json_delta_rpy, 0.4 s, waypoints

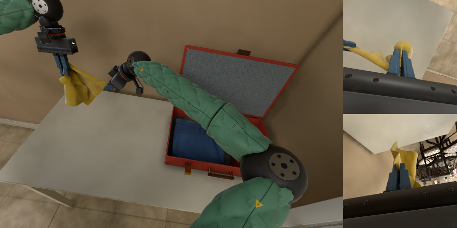R 789 61 327, -9 70 -71, -99 -13 0, 3. L 730 189 400, -27 -11 -96, -30 95 -3, 5. Base. Camera 357 -304 799, 64 10 -76, 30 -95 12

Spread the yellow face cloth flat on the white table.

{"right": {"position": {"x": 6.5, "y": -5.6, "z": 10.1}, "rotation": {"roll": -8.2, "pitch": -1.0, "yaw": 1.4}}, "left": {"position": {"x": 11.3, "y": 11.0, "z": -7.2}, "rotation": {"roll": 2.8, "pitch": -4.2, "yaw": -16.5}, "grip": 0.03}}
